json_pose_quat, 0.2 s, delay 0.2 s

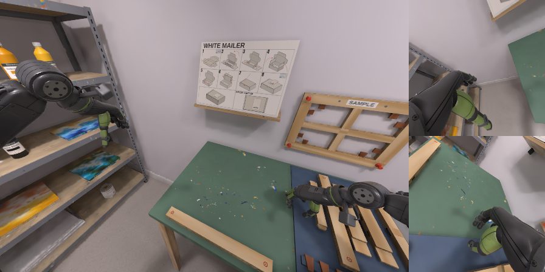R 419 -346 63, -1 0 -100, 73 68 0, 36, tips 15 21 125, 24 72 125, 6 72 125, -10 40 66, -22 39 60. L 502 329 338, 1 0 -100, -100 0 -1, 96, tips 15 12 123, 21 -106 124, 4 -106 125, -13 -107 122, -28 -104 102. Base. Camera 111 4 589, 84 4 -54, 5 -100 0
{"right": {"position": [0.419, -0.346, 0.063], "rotation": [0.004, -0.399, -0.917, 0.000], "gripper": 0.036, "thumb": [0.015, 0.021, 0.125], "index": [0.024, 0.072, 0.125], "middle": [0.006, 0.072, 0.125], "ring": [-0.010, 0.040, 0.066], "little": [-0.022, 0.039, 0.060]}, "left": {"position": [0.502, 0.329, 0.338], "rotation": [0.004, -0.706, 0.708, -0.003], "gripper": 0.096, "thumb": [0.015, 0.012, 0.123], "index": [0.021, -0.106, 0.124], "middle": [0.004, -0.106, 0.125], "ring": [-0.013, -0.107, 0.122], "little": [-0.028, -0.104, 0.102]}, "base": [0.000, 0.000, 0.000]}

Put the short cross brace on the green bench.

{"right": {"position": [0.429, -0.387, 0.062], "rotation": [0.004, -0.332, -0.943, 0.003], "middle": [0.006, 0.072, 0.126], "ring": [-0.010, 0.040, 0.067], "little": [-0.021, 0.039, 0.060]}, "left": {"position": [0.502, 0.330, 0.338], "rotation": [0.003, -0.706, 0.708, -0.004]}}
